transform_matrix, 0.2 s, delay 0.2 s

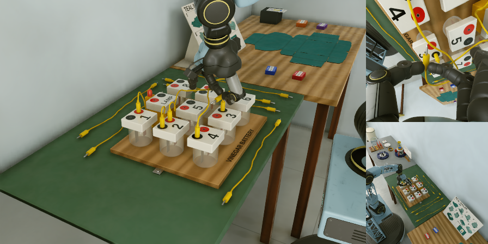R 472 46 178, -1 -35 -94, 85 -49 18, 4, tips 0 -17 158, 30 95 176, 0 11 161, -30 95 176. Base. Camera 215 894 598, 35 -80 -50, -92 -40 0
matrix: 0.524 0.852 -0.009 0.472 0.795 -0.493 -0.354 0.046 -0.305 0.178 -0.935 0.178; gripper: 0.004; thumb: 0.000 -0.017 0.158; index: 0.030 0.095 0.176; middle: 0.000 0.011 0.161; ring: -0.030 0.095 0.176
base: 0.000 0.000 0.000

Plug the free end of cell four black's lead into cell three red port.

matrix: 0.173 0.980 0.095 0.468 0.858 -0.103 -0.504 0.056 -0.484 0.168 -0.859 0.137; gripper: 0.000; thumb: 0.000 -0.008 0.154; middle: 0.000 -0.004 0.152; ring: -0.030 0.094 0.176
